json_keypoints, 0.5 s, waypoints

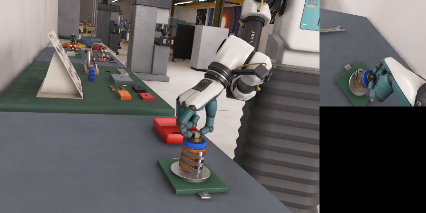R 506 -317 100, -1 1 -100, 72 -69 -1, 14, tips 17 27 106, 17 67 108, 6 43 74, -10 40 66, -22 40 59. Base. Camera 1173 -292 333, -95 -17 -25, -20 97 11
{"arm": {"points": [507.3, -318.3, 220.3, 494.1, -305.4, 100.5, 518.4, -328.7, 100.1], "thumb": [16.9, 26.5, 106.3], "index": [17.4, 67.3, 107.9], "middle": [6.2, 43.2, 74.0], "ring": [-10.1, 39.8, 65.8], "little": [-21.7, 39.6, 59.2]}, "base": [0.0, 0.0, 0.000]}

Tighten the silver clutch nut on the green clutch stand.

{"arm": {"points": [509.8, -319.7, 219.8, 493.3, -324.4, 99.8, 524.9, -312.3, 99.8], "thumb": [16.2, 26.4, 106.1], "index": [17.4, 67.2, 107.9], "middle": [6.2, 43.2, 74.2], "ring": [-10.3, 39.9, 65.5], "little": [-21.4, 39.6, 58.5]}}
